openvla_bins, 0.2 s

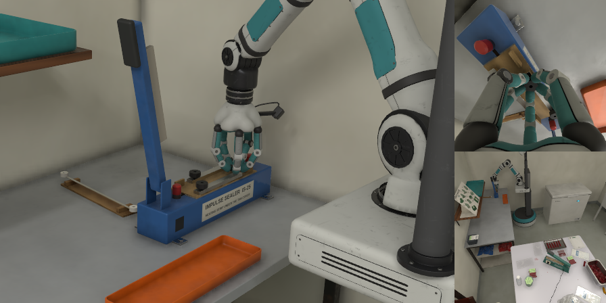R 18 31 1706, -5 94 33, -53 25 -81, 19, tips 0 -17 145, 16 -7 146, 11 14 146, -11 14 146, -16 -5 145. Base. Camera 1498, 5 -94 -33

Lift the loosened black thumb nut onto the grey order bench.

128 127 127 132 53 101 7 128 128 128 128 128 128 128 128 128 128 128 128 128 128 128 128 128 128
